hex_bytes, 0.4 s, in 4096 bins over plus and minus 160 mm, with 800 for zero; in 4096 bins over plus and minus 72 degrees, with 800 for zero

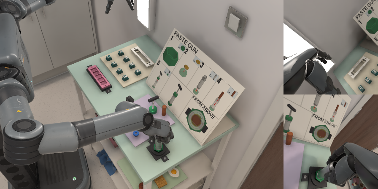R 63 945 591, 2 100 3, 100 -3 4, 20, tips 16 26 124, 25 63 125, 6 63 124, -13 40 66. L -106 770 1183, 0 100 0, -95 0 -33, 96, tips 17 13 122, 29 -106 123, 6 -107 125, -18 -107 121. Base. Camera 1038, 0 76 65, 100 0 0

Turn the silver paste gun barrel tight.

7EB8188017DF7DDC8BF6C8128747D27F37C17E78007C27E17FF8017DD800800800800800800000800800800800800800800800800800800800800800800
